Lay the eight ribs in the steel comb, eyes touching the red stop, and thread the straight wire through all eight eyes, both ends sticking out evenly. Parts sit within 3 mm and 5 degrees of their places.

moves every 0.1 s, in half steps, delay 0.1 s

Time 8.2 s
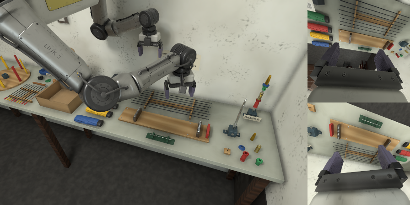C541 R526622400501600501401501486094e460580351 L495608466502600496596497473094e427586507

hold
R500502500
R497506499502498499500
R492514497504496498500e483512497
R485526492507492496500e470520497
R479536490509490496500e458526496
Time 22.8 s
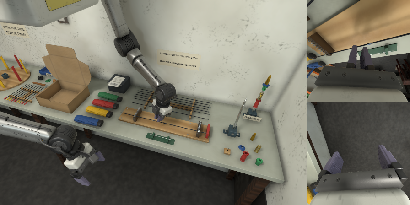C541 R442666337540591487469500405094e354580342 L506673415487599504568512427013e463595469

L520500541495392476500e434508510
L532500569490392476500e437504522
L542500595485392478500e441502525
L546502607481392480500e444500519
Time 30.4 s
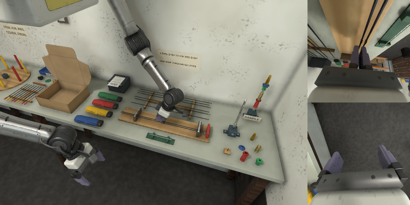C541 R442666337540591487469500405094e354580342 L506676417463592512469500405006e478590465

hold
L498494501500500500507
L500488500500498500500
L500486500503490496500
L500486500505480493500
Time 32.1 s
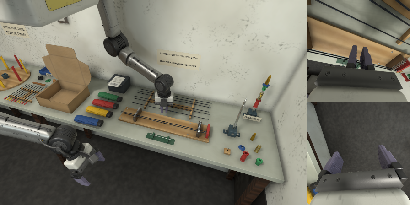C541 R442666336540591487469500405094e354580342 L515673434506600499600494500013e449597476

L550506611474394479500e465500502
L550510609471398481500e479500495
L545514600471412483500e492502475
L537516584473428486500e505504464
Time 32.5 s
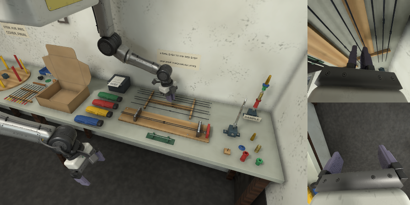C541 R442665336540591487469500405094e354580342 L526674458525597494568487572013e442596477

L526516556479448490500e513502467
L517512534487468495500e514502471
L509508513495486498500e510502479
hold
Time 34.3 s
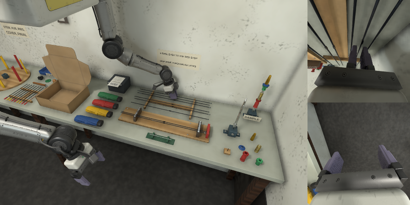C541 R442666336540591487469500405094e354580342 L532684473535593492531496595013e447597470

hold
hold
hold
hold
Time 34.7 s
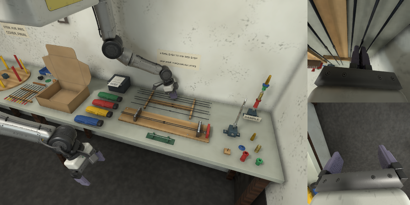C541 R442666336540591487469500405094e354580342 L532684473536593492531496595003e447597470

hold
hold
L500488500
L499476498
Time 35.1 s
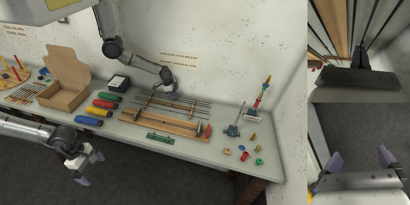C541 R442666336540591487469500405094e354580342 L532683473536593492531496595002e447597470

L494462487500502500500
L487456469500508500500
L473460437500526500500
L463470411500548500500e461498506
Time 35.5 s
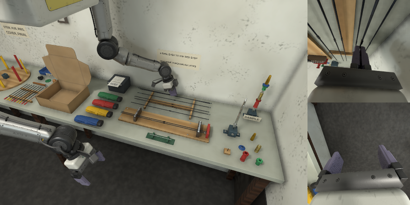C541 R442666337540591487469500405094e354580342 L530675468536593490536496593002e441597468

L453484392500574500500e474496528
L449494383498594501500e494498541
L445500375499606503500e516500541
L443502376499612503500e536500536
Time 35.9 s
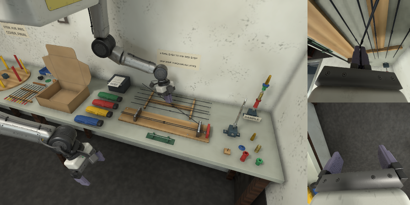C541 R442666337540591487469500405094e354580342 L520672444524593472582496558002e435596472

L445500384498614501500e553498525
L449500402498614501500e565498515
L460500428500614500500e579496510
L472502458500614500500
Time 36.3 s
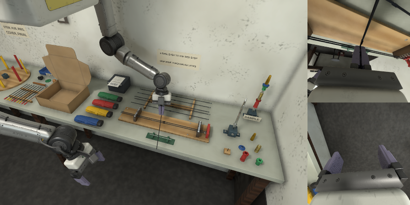C541 R442666336540591487469500405094e354580342 L508672421495593464597496478002e445596477

L487500487501614502500
L495500503502614504500
L498500510502614504500
L499500512504612503500
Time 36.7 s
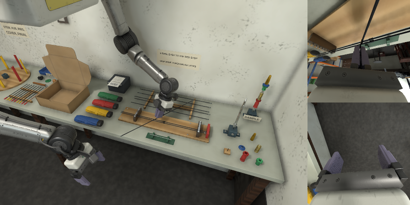C541 R442666337540591487469500405094e354580342 L505672418469593480547497412002e463594477

L501500511504600503500
L502500508504584504500
L501500506504560503500
L502500504503536501500
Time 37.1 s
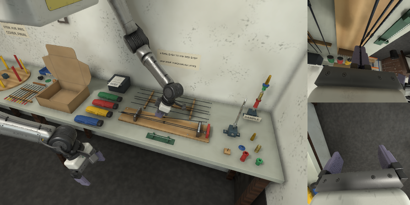C541 R442666336540591487469500405094e354580342 L505672420463592508479500402002e476591473

L501500502501516502500
hold
L500500500500500500500
hold
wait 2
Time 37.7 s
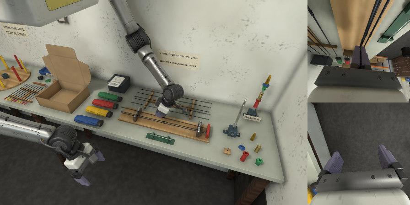C541 R442666337540591487469500405094e354580342 L505672420463592512469500405002e479590471

hold
L498510501
L498520501501500502500
L499520498
L501514497
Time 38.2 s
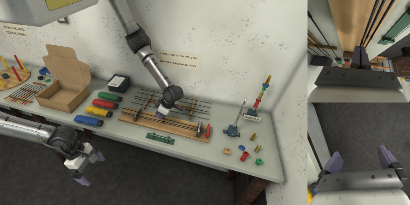C541 R442666337540591487469500405094e354580342 L505675420462592513469500405002e479590469

L503508501
L504504500
L505502497
L507500496500500500510
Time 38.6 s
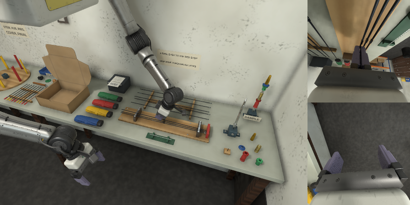C541 R442666337540591487469500405094e354580342 L505677420462592513469500405002e479590467

L505498497500500500506
hold
L502500499
hold
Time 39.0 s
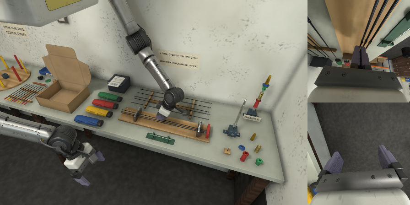C541 R442666337540591487469500405094e354580342 L506676420462592513469500405006e480590467

hold
hold
hold
hold
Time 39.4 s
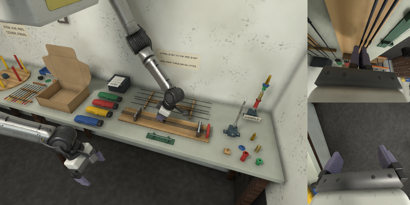C541 R442666337540591487469500405094e354580342 L506676419462592513469500405006e480590466

hold
hold
L500488500500500500507
L500476500
L501468502
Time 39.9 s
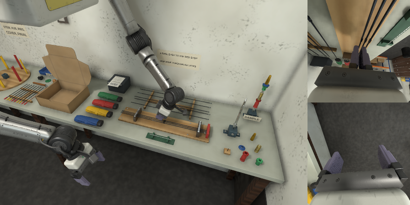C541 R442666336540591487469500405094e354580342 L506676419462592513469500405006e480590467

L501468502
L500478500
hold
hold
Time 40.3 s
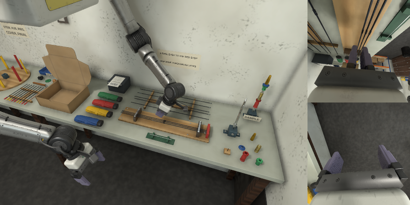C541 R442666337540591487469500405094e354580342 L506669420463592513469500405013e479590471

hold
hold
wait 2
L504502494495500498500
L507502483488500495500
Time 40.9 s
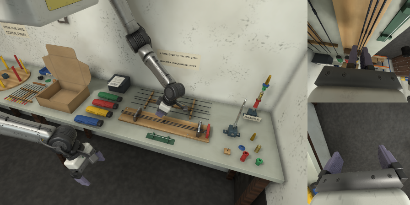C541 R442666336540591487469500405094e354580342 L506669420462592513469500405013e479590471

L512502470482500491500e479510493
L517502463475500486500e465514488
L523504460471500481500e458516487
L532504466471498477500e453516485
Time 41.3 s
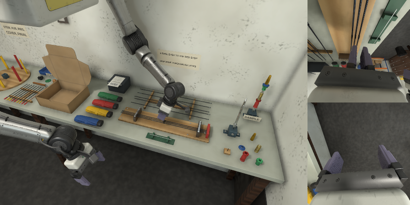C541 R442665336540591487469500405094e354580342 L509670413471596498468488406013e475592470

L539504476472496471500e446516485
L544504489474496466500e439514485
L545506509480494463500e435514485
L543508532486492462500e430512485
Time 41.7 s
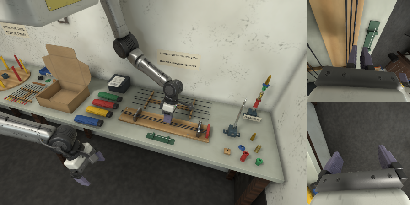C541 R442665336540591487469500405094e354580342 L518671409492597478466476409013e464595467

L537512553492492462500e430510485
L528516571500492464500e433506486
L519518584506492468500e436504487
L509518589513494471500e440502487
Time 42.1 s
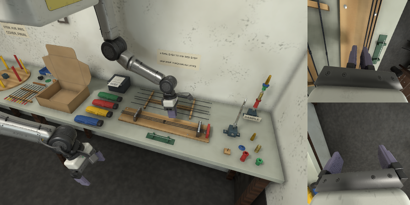C541 R442666336540591487469500405094e354580342 L525674421519595474466482408013e450597464

L499518588515494477500e447500488
L492514578515494481500e457498490
L490510561513496487500e468498494
L493506539510498493500e479498495
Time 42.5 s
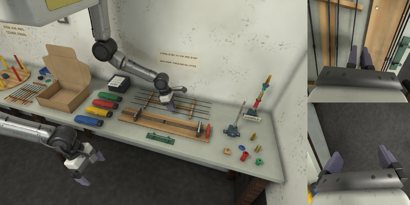C541 R442665337540591487469500405094e354580342 L525677439535593485468497405013e439597461

L496504520e491500495
hold
hold
hold
L501512502
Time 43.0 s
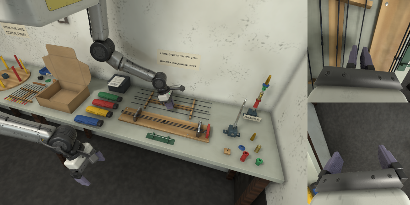C541 R442666336540591487469500405094e354580342 L524678443536592488469500405013e436597461

L501524502
L501526502
L498522501
L498514501
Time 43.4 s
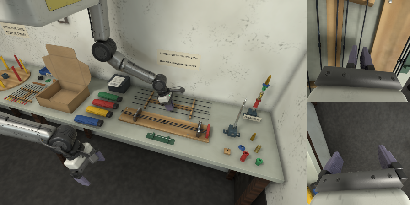C541 R442666337540591487469500405094e354580342 L524682443537592488469500405013e438597461

L500508500
hold
hold
L500500500500500500487
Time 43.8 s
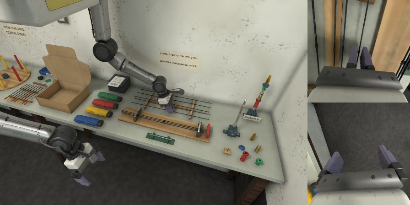C541 R442666337540591487469500405094e354580342 L524684443536592488469500405013e440597461

hold
hold
hold
hold
hold
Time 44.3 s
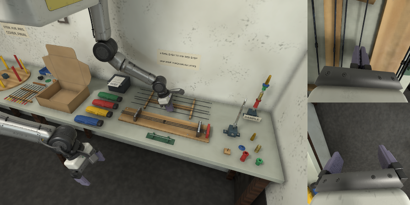C541 R442666336540591487469500405094e354580342 L524684443536592488469500405002e440597461

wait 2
L500488500
L499474498
L494462487
L486456471
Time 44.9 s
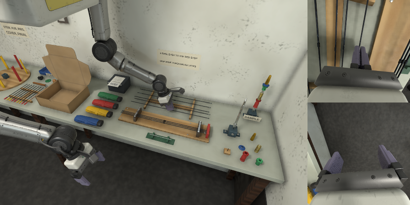C541 R442666336540591487469500405094e354580342 L524682443536592488469500405002e438597461

L479460448
L472470434
L469484424501500502500e476492465
L470494426502500504500e490496485
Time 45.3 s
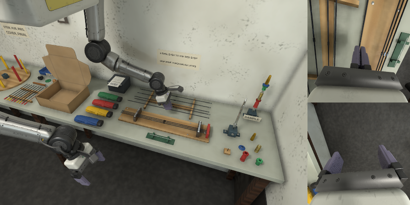C541 R442666337540591487469500405094e354580342 L521673435536592488469500405002e431595454

L477500444e498500501
L484502463501500502500e503502510
L491502482
hold
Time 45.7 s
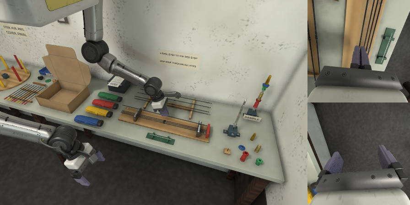C541 R442666336540591487469500405094e354580342 L515672421535593489469501405002e430595453

hold
hold
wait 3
L498510501
L497520499499500503500
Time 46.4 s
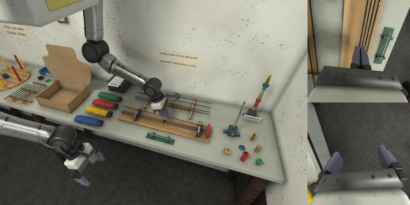C541 R442666336540591487469500405094e354580342 L514672420535593489469500405002e430595453

L499520498
L502514499
L502508499
L504504498
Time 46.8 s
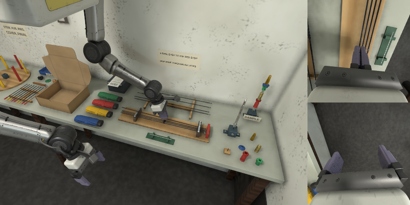C541 R442666336540591487469500405094e354580342 L514676419533594489469500405002e432595453

L505502497
L508500498500500500510
L504500500500500500506
hold
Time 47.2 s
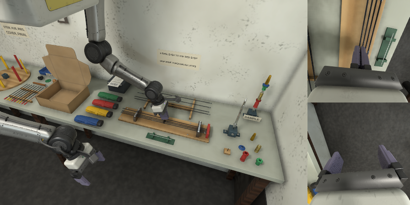C541 R442666336540591487469500405094e354580342 L515677419533594489469500405002e433596453

L502500499
hold
hold
hold
L500492500500500500507
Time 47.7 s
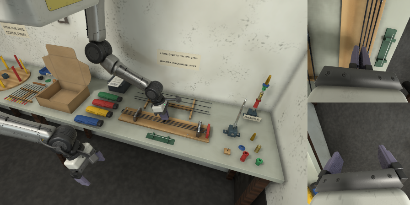C541 R442666336540591487469500405094e354580342 L515677419534594489469500405006e433596453

L502486504
L507484519
L514486542499502498500
L527496573
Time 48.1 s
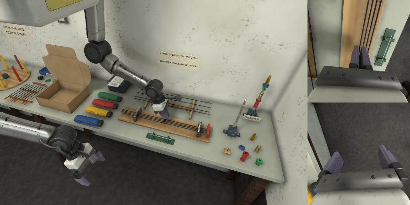C541 R442665336540591487469500405094e354580342 L516674420533594489469500405008e432596454

L537506598501500497500
L543514606500500496500
L542518602498500496500
L532516582
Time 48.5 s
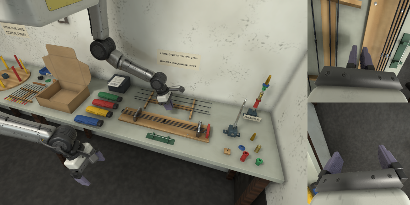C541 R442666337540591487469500405094e354580342 L523675439536593488468500405013e436597467

L521510556499500498500
L509506527
hold
hold
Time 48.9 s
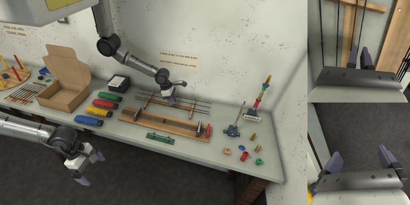C541 R442666337540591487469500405094e354580342 L528678453537592487468500405013e441597476

hold
hold
L500514500
L499526498
L501526497
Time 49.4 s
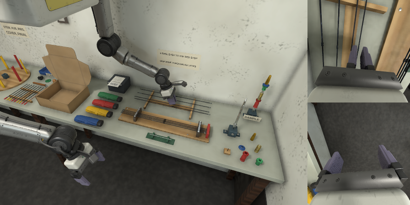C541 R442666337540591487469500405094e354580342 L528679453537592488468500405013e442597475

L502520499
L500514500
L498508501
hold
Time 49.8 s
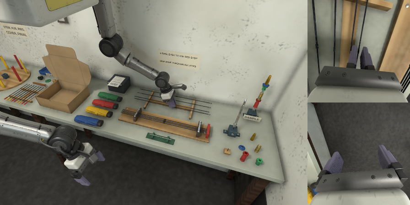C541 R442666337540591487469500405094e354580342 L528683452537592488468500405013e444597474

hold
L502500499500500500487
hold
L500500500
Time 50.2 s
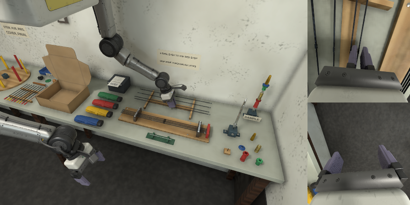C541 R442666337540591487469500405094e354580342 L528684452537592488468500405013e445597474

hold
hold
hold
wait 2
L500488500
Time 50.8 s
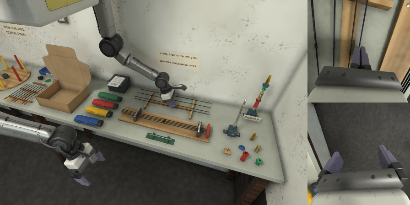C541 R442666336540591487469500405094e354580342 L528684452537592487468500405002e445597474

L499474498
L492462484
L483456461
L471460432
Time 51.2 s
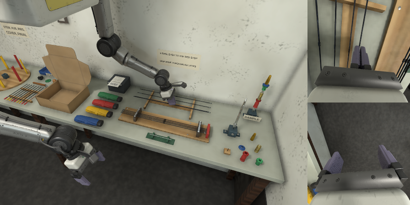C541 R442666337540591487469500405094e354580342 L528679451537592488468500405002e441597475

L462470409
L457484399501500502500
L458494402502498504500
L467500425
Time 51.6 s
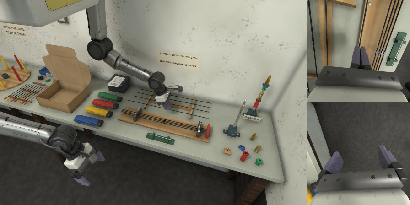C541 R442666336540591487469500405094e354580342 L520672433536592488468500405002e433597464

L477502449501500502500
L488502477
hold
hold
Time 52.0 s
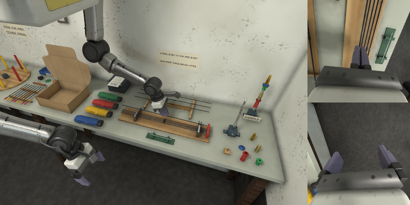C541 R442666336540591487469500405094e354580342 L515672421535593489469500405002e430595455

hold
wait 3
L500510500
L500520500
L500520500
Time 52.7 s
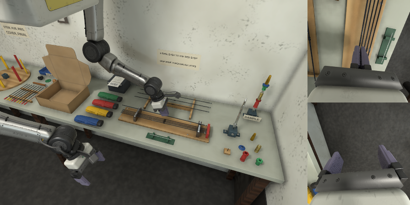C541 R442666337540591487469500405094e354580342 L515673421535593489469500405002e430596455

L500514500
L502510499
L505504497
L508500498
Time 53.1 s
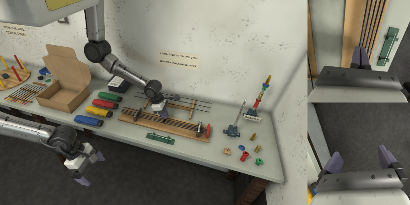C541 R442666336540591487469500405094e354580342 L515676421535593489469500405002e432596455

L506500499499500503510
L504500498501500502506
L502500499500500500500
hold
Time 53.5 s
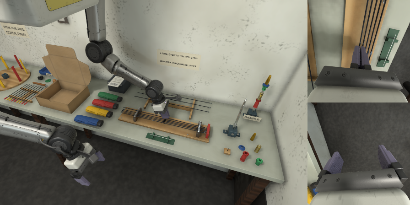C541 R442666337540591487469500405094e354580342 L516677421534593489469500405002e434596454

hold
hold
hold
hold
L500494500500500500507
